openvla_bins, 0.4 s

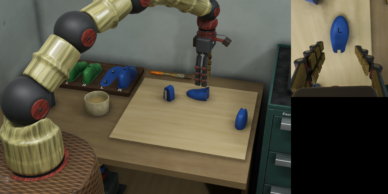R 228 -79 1879, 2 85 53, 41 -49 77, 68. Base. Camera 1822, -2 -85 -53

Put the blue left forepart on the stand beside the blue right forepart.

129 131 129 128 128 128 132 128 128 128
